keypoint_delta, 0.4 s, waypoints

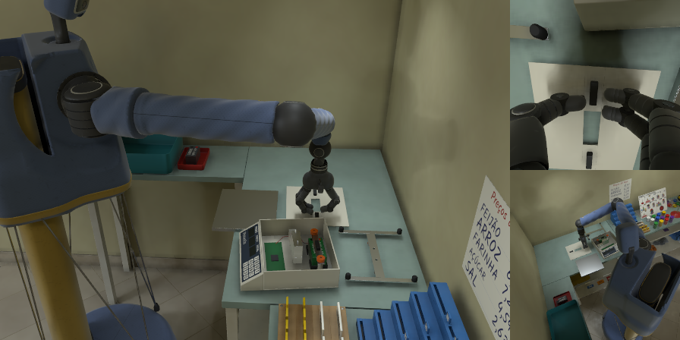R 219 1011 1479, 1 100 0, -100 1 6, 24, tips 0 -25 158, 15 22 160, -15 21 159. Base. Camera 1048, 0 49 87, 100 1 0

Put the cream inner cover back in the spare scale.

R500524500505500500496500501t500500500i500502500m500502500 B500500500
